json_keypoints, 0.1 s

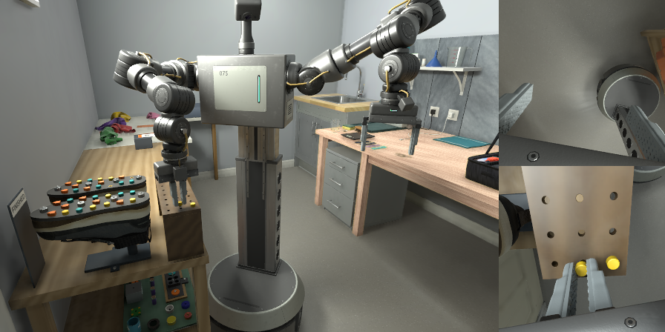R 568 -26 182, 0 0 -100, -76 65 0, 13. L 366 517 328, 0 0 -100, 0 -100 0, 110. Base. Camera 1237 421 569, -89 -31 -34, -33 95 -1
{"right": {"points": [567.5, -26.4, 302.1, 580.5, -36.7, 182.1, 555.5, -15.2, 182.1]}, "left": {"points": [366.4, 516.7, 447.6, 366.3, 451.6, 327.6, 366.3, 581.6, 327.5]}, "base": [0.0, 0.0, 0.000]}

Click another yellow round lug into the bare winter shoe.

{"right": {"points": [565.9, -50.8, 337.9, 574.0, -56.9, 217.9, 558.8, -43.9, 217.9]}, "left": {"points": [366.2, 516.1, 447.9, 366.1, 451.1, 327.9, 366.1, 581.1, 327.9]}, "base": [-0.1, 0.0, 0.000]}
